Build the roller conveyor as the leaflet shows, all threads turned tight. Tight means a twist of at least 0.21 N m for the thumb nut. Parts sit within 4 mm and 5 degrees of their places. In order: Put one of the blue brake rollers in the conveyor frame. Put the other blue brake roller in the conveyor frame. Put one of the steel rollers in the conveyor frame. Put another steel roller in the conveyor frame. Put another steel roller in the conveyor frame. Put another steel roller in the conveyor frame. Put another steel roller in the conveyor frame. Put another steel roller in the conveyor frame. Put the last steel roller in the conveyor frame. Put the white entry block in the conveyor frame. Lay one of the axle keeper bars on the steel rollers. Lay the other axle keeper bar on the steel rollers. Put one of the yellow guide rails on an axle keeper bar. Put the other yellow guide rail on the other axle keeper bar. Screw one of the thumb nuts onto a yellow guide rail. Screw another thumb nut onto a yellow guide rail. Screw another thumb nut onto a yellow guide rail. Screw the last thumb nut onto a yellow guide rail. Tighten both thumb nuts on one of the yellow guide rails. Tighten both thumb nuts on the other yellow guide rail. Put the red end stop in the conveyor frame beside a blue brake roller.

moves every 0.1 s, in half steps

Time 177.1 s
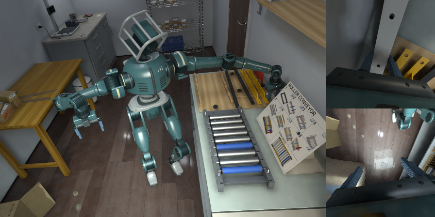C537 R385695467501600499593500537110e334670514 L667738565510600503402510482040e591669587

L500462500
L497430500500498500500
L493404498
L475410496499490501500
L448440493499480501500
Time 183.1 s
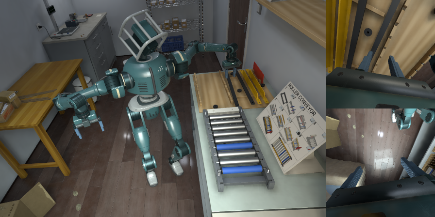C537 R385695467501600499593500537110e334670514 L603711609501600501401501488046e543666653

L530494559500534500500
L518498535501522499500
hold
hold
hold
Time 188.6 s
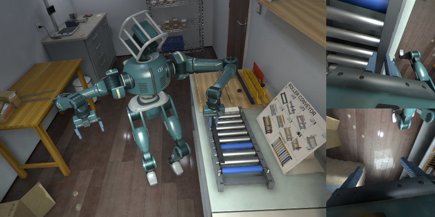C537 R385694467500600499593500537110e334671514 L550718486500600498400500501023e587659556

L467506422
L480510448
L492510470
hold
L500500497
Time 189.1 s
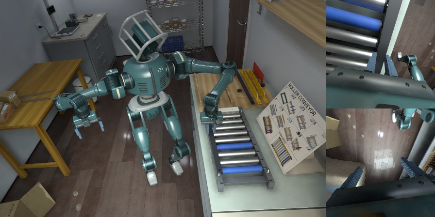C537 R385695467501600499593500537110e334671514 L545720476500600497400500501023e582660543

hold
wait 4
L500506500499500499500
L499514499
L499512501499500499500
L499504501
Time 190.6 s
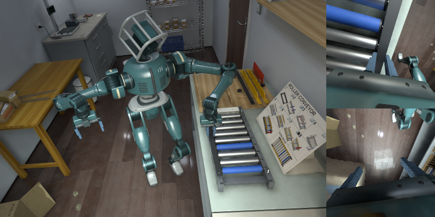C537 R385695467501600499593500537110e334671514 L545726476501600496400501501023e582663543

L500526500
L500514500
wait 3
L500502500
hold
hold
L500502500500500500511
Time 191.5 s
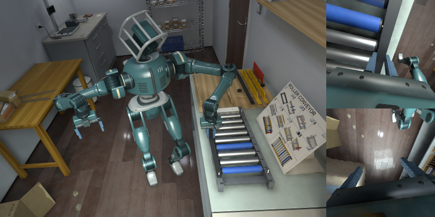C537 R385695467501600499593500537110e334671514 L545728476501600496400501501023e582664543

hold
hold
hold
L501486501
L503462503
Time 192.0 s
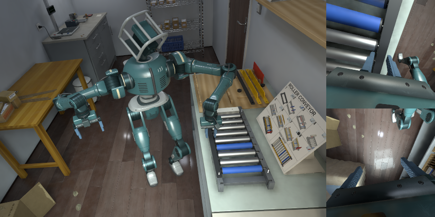C537 R385695467501600499593500537110e334671514 L545727476501600496400501501034e582664543

L513442523
L530438554501500501500
L548452583e536480587
L560474602e539490614
L565492614e531496626
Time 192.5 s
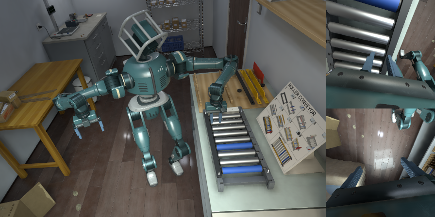C537 R385694467501600499593500537110e334670514 L556715495501600496400501501034e589659561

L565496614503500500500
L565496614
L568494616
L568496616
L567496612
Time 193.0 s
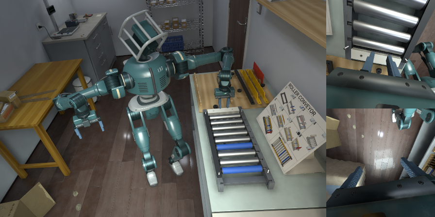C537 R385694467501600499593500537110e334671514 L574714525501600497400501501034e590662597

L567496612503500500500
L565496614
L567496615
L567494612e440518592
L568494614503500500500e441520578
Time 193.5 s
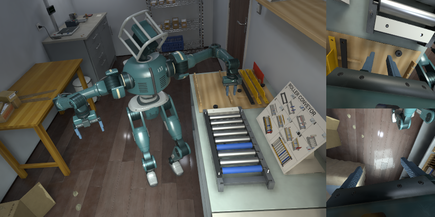C537 R385695467501600499593500537110e334671514 L590712552501600498400501501034e576666627

L568496614e442520567
L568496614
L567496615
L565496614
L567494612e466482528
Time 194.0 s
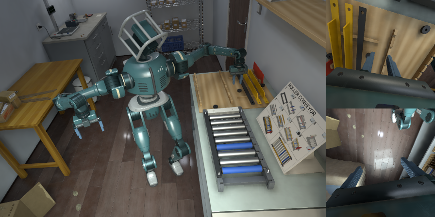C537 R385695467501600499593500537110e334670514 L610711586500600499400500501034e562668642

L568494614
L567494612
L564496606501500499500
L561496596e500494500
L550496579e510498493
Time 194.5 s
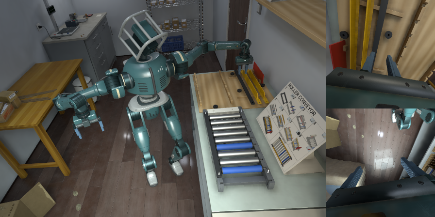C537 R385695467501600499593500537110e334671514 L626709614500600500400500501034e558664645

L537496558e510498493
L522498534e504500496
L509500513
hold
L501500499501500499500
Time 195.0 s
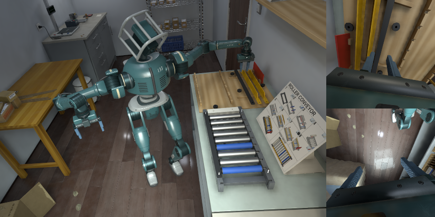C537 R385694467501600499593500537110e334670514 L630709620500600500400500501034e559664644

hold
hold
hold
L501518499
L500538497
L499556499
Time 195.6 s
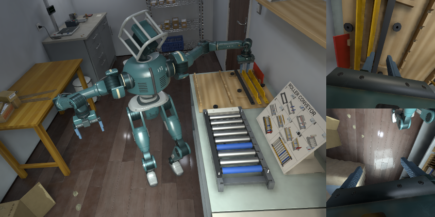C537 R385695467501600499593500537110e334671514 L630713620500600501400500501034e559665644

L500564500501502499500
L500570500e501520499
L500570500e503522497
L500562500e503516497
L500550500e503512497
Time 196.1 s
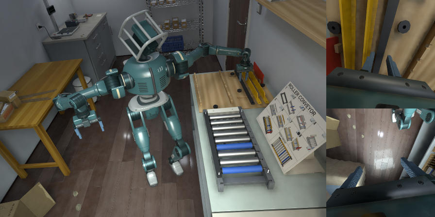C537 R385695467501600499593500537110e334671514 L630730620501600502400501502034e559669644

L499538499e503510497
L499528499e503510497
L500514500e501504499
hold
hold
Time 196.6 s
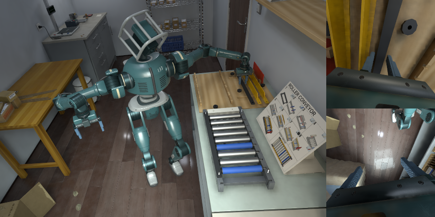C537 R385695467501600499593500537110e334670514 L630736620501600501400501502034e559671643

hold
hold
L500500500500500500466
hold
hold
hold
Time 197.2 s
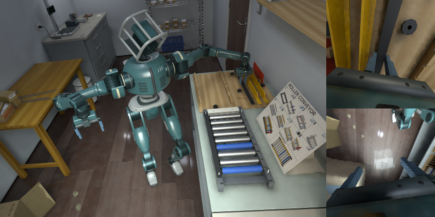C537 R385695467501600499593500537110e334670514 L630736620501600501400501502023e559671643

L500486500
L500462500
L495436494
L489412485e493482507
L472418460e493488507
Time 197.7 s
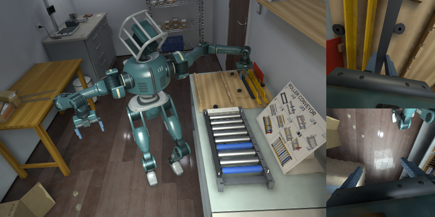C537 R385695467501600499593500537110e334670514 L629722618501600502400501502023e558667644

L450448430e487494509
L437476404e497496503
L439492391e510498493
L449500384e526500481
L460500379e544504465
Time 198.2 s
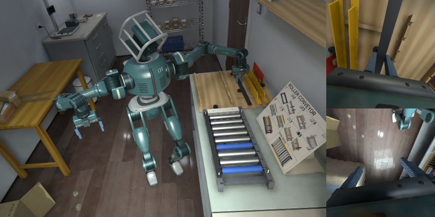C537 R385694467501600499593500537110e334671514 L614717591502600502400502502023e559666644

L470500375499500501500
L478500374
L483500375
L488498373499500501500e567496422
L490500374e565498411
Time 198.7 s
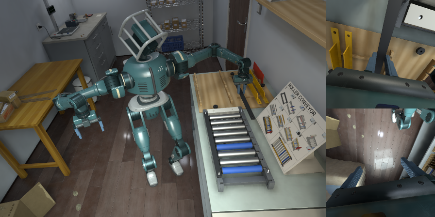C537 R385695467501600499593500537110e334670514 L609717558501600501400501501023e576665628

L490500374
L490498374
L489498375
L489498375
L489498375
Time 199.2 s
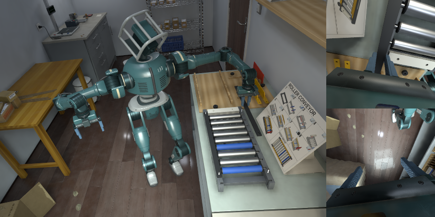C537 R385694467501600499593500537110e334670514 L607717527500600501400500501023e589662600

L490500374
L490500374
L489498375e497490378
L489498375
L493498385
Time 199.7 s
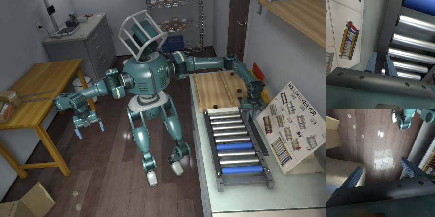C537 R385695467501600499593500537110e334671514 L604717494500600501400500501023e590661568

L492502396
L495504420
L497510446
L500510470
hold
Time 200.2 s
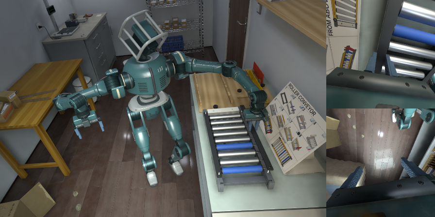C537 R385694467501600499593500537110e334671514 L602720475501600501400500501023e584662548

hold
hold
hold
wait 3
L500506500499498499500
L499512501
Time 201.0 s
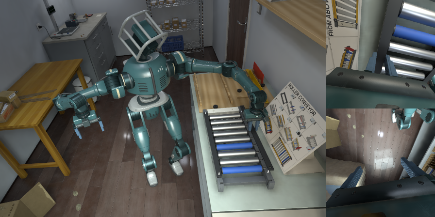C537 R385695467501600499593500537110e334670514 L602720475501600500400501501023e584662548

L499512501500500497500
hold
hold
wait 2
L499498501500500497500
L496498501500502497500
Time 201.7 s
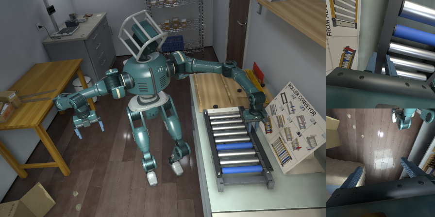C537 R385695467501600499593500537110e334671514 L602722475503600501400503501023e585662549

L499498501500502497500
hold
hold
hold
hold
L500516500
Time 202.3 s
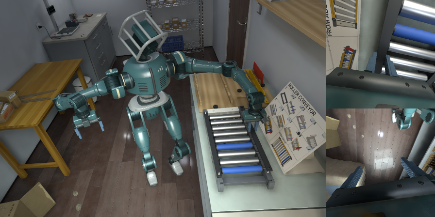C537 R385695467501600499593500537110e334671514 L601722475504600501400504502023e585662549

L500532500499500499500
L500536500
L500528500
L500514500
hold
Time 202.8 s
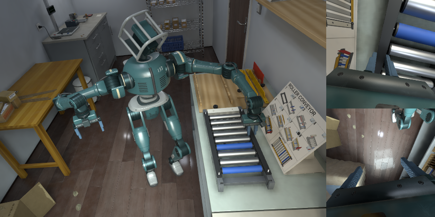C537 R385695467501600499593500537110e334670514 L602728475505600500400505502023e585665549

L500502500
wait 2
L500504500501500499511
hold
L500502500500500500500
hold
L501486501
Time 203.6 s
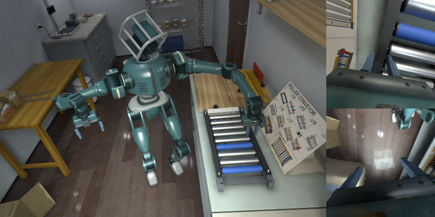C537 R385695467501600499593500537110e334671514 L602729476505600501400505502034e585665549

L501462504
L502444523499500501500
L506438557
L511450590
L513470612501500501500
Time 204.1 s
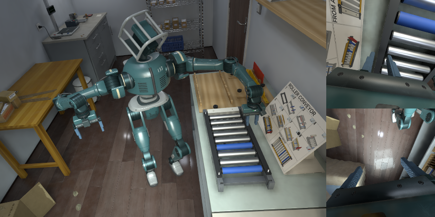C537 R385695467501600499593500537110e334670514 L603716486505600500400505502034e589660561

L515488624
L517494628
L515494630500500503500
L515492630
L516492631
